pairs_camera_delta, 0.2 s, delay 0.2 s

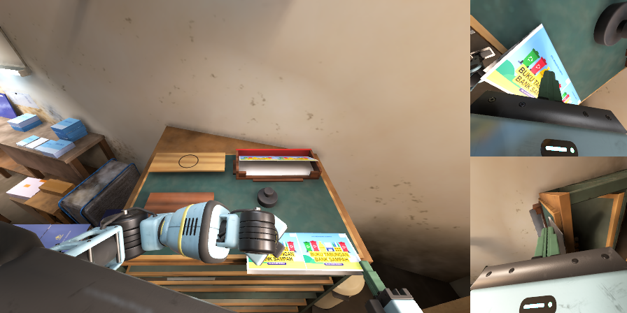R 342 292 480, 0 -50 86, -1 86 50, 0. L 102 246 520, 29 49 83, 65 -73 20, 0. Base. Head 15 41. Camera 1423, 0 -75 -66

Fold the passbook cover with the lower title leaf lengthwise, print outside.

R: position x=+0 y=-1 z=+0 rotation rx=+0.2 ry=+0.1 rz=+0.0 grip=-1 | L: position x=+0 y=+3 z=+4 rotation rx=+0.0 ry=+0.4 rz=-0.4
